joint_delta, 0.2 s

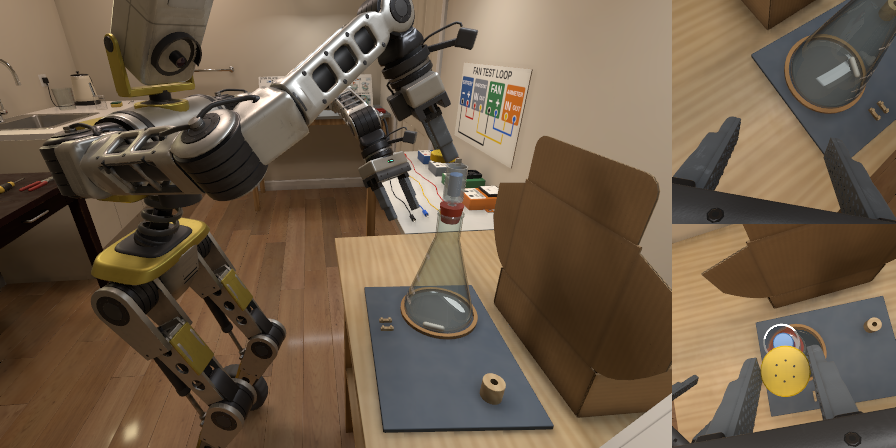R joints 97 18 -62 70 -112 97 33, 599 -85 341, 48 12 -87, 24 -97 0, 39. L joints 100 36 -102 102 76 -53 -141, 538 63 165, 47 -33 -82, -56 -83 1, 70. Torso joints 377. Camera 555 -665 489, -20 87 -45, 98 22 -2

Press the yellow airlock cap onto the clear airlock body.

R504469490431489472467491
